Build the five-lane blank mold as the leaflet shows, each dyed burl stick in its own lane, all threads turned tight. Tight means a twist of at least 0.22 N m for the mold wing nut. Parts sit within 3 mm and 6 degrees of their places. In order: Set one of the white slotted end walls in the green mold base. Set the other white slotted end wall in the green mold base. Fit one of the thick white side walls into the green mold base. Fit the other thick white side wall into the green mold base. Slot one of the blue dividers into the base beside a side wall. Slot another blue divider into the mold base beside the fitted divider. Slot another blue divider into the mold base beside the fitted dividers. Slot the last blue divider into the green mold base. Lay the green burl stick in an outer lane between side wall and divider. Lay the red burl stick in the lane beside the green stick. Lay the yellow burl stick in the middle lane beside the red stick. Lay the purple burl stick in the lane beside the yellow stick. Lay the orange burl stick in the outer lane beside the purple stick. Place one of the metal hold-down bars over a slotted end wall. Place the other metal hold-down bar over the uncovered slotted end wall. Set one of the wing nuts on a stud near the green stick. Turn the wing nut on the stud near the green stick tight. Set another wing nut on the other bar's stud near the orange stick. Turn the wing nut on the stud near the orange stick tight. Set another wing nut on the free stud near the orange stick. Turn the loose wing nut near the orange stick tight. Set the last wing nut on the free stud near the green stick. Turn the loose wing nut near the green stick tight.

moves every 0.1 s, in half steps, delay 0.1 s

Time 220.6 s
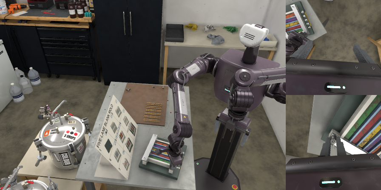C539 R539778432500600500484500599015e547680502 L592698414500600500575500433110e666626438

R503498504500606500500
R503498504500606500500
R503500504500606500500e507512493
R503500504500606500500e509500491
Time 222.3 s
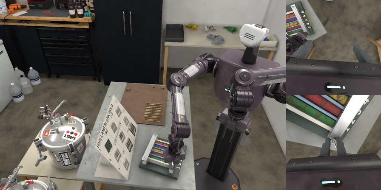C539 R539778432500600500598500520023e546685502 L592697414500600500575500433110e666626438

hold
hold
R501492506
R501484506
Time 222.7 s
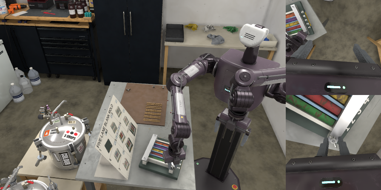C539 R539778432500600500598500521026e546685502 L592698414500600500575500433110e666626438

R503476504
R503472504e503482495
R503474504498500500500e502480500
R501482506498498500506e502484500
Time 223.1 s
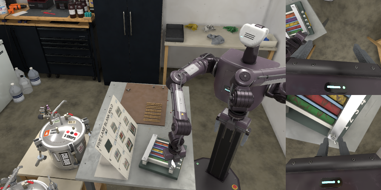C539 R539773432500600500598500521026e546682503 L592697414500600500575500433110e666626437

R498492516500494500500
R494496531500488500500
R490498558500478500500
R484498585500468500500
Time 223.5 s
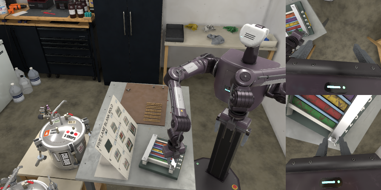C539 R538771437500600500596500528032e543679507 L592698414500600500575500433110e666626438

R478502612500458500500
R477504633500452500500
R476506643500450500500e457484619
R479508647500450500500e469486624
